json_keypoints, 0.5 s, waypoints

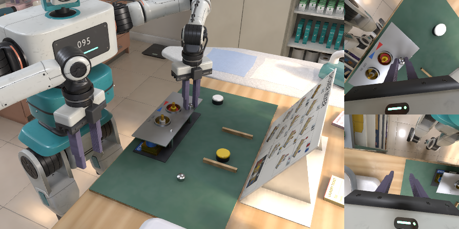R 374 -204 173, 0 0 -100, -21 98 0, 56. L 371 246 94, 0 0 -100, 48 88 0, 24. Base. Camera 944 -594 762, -50 65 -57, 79 62 0
{"right": {"points": [374.2, -203.9, 292.6, 381.8, -241.7, 172.8, 366.1, -167.0, 172.5]}, "left": {"points": [371.7, 245.3, 214.4, 381.6, 264.9, 94.4, 360.8, 226.4, 94.4]}, "base": [0.0, 0.0, 0.000]}

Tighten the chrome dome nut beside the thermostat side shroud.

{"right": {"points": [373.9, -204.0, 292.7, 381.6, -241.8, 172.8, 365.8, -167.1, 172.6]}, "left": {"points": [371.2, 245.1, 215.3, 381.2, 245.7, 95.3, 361.2, 245.6, 95.3]}}
